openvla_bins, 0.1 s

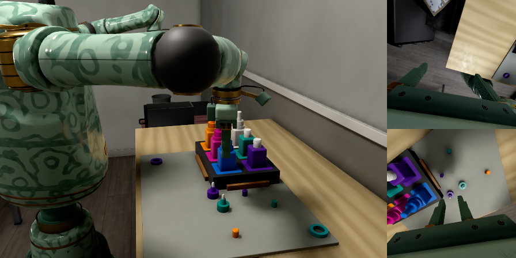R 79 50 767, 2 94 33, -11 33 -94, 30. L -154 -247 1319, 3 95 33, 24 31 -92, 110. Base. Camera 449, -2 -94 -33

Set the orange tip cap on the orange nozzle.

129 143 116 127 119 125 69 128 128 128 128 128 128 255 128 128 128
